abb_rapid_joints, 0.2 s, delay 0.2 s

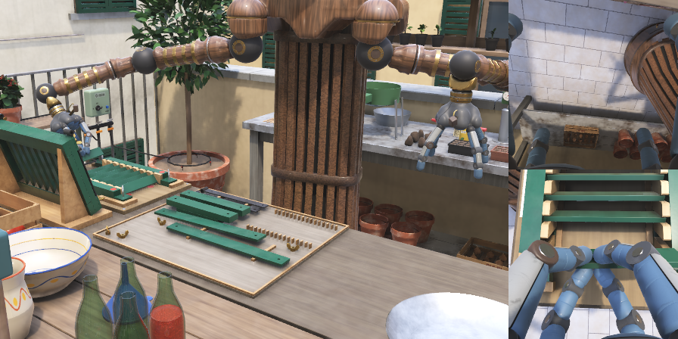R joints 94 82 -107 44 126 -99 6, 341 -835 98, 11 63 -77, 56 -68 -48, 11, tips 0 -15 178, 15 -1 177, -1 16 178, -16 2 177. L joints 105 81 -83 130 87 -101 154, 395 548 245, 0 0 -100, 63 -77 -1, 195, tips 0 110 179, 110 0 179, 0 -110 179, -110 0 179. Torso joints 400. Base. Camera 2086 582 728, -89 -35 -31, -37 93 1
T_ROB_R: MoveAbsJ [94.4,81.6,-106.9,44.3,125.8,-98.7,5.8], vmax, fine, tool0;
T_ROB_R: g_MoveTo 11.3;
T_ROB_R: Set_thumb [0.0,-15.4,177.7];
T_ROB_R: Set_index [14.8,-0.9,177.2];
T_ROB_R: Set_middle [-1.5,15.6,177.8];
T_ROB_R: Set_ring [-15.7,1.5,177.4];
T_ROB_L: MoveAbsJ [104.6,80.9,-83.3,130.0,87.1,-101.1,154.0], vmax, fine, tool0;
T_ROB_L: g_MoveTo 195.4;
T_ROB_L: Set_thumb [0.0,109.7,178.8];
T_ROB_L: Set_index [109.8,0.0,178.8];
T_ROB_L: Set_middle [0.0,-109.7,178.8];
T_ROB_L: Set_ring [-109.8,0.0,178.8];
Set_torso [399.5];
Set_base [0.0,0.0,0.0];

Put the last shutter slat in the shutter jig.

T_ROB_R: MoveAbsJ [94.1,81.0,-106.8,43.5,125.9,-99.4,5.5], vmax, fine, tool0;
T_ROB_R: g_MoveTo 0.0;
T_ROB_R: Set_thumb [-1.0,-7.3,172.9];
T_ROB_R: Set_index [6.5,6.3,173.1];
T_ROB_R: Set_middle [6.6,4.6,171.3];
T_ROB_R: Set_ring [-6.0,-7.4,171.7];
Set_base [0.1,-0.1,0.0];
